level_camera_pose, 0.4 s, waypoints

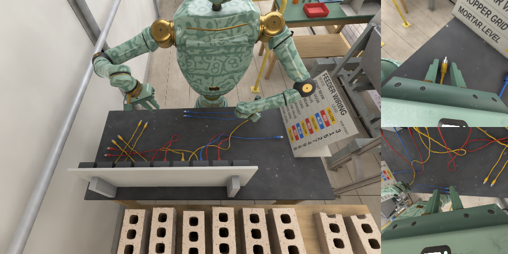R -212 655 493, 35 94 1, -94 35 -5, 26. L 339 953 631, 59 74 33, 49 0 -87, 29. Base. Camera 969, -6 86 51, 100 7 0
R447664373535594501406535495026 L585738408559574533549500413029 B500500500

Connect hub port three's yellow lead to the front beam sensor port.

L585739408559574532549499413000
